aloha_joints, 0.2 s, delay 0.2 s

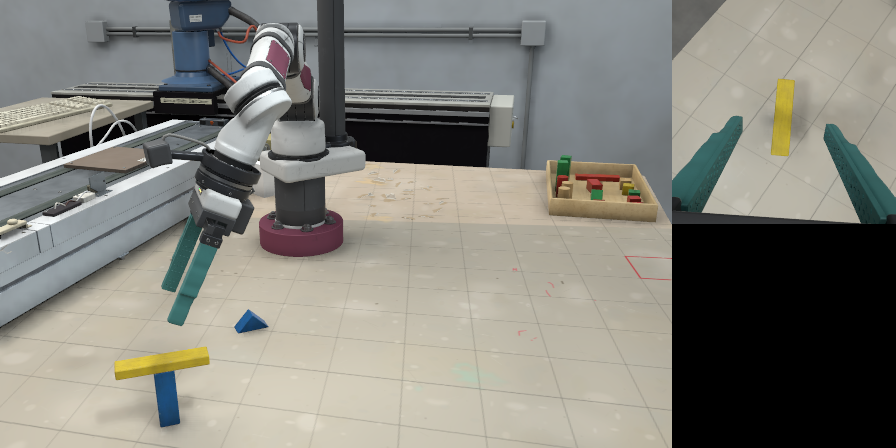R joints 31 61 41 -51 84 -125, 454 -393 915, -10 -44 -89, -98 22 0, 80. Camera 1166 -586 1258, -82 47 -34, 50 86 -2
[0.541, 1.060, 0.719, -0.892, 1.469, -2.188, 1.00]

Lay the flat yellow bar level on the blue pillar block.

[0.534, 1.053, 0.684, -0.909, 1.526, -2.224, 1.00]
